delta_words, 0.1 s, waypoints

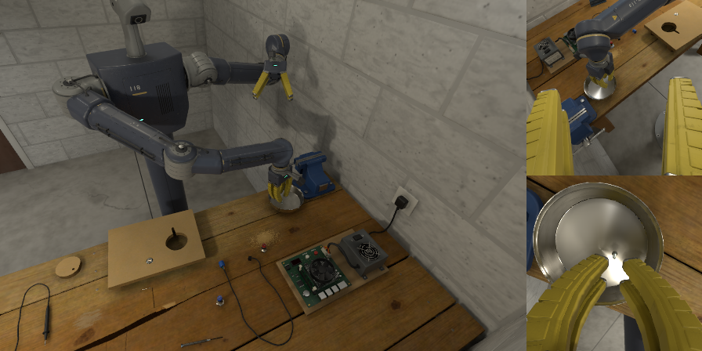R 106 832 802, 7 100 0, -67 5 -74, 16. L 59 501 1019, -7 58 -81, -99 5 12, 110. Camera 871, 3 67 74, 100 -4 0

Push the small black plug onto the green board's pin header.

R left 1 up 19 near 1 tipaway 0 close 2 L right 0
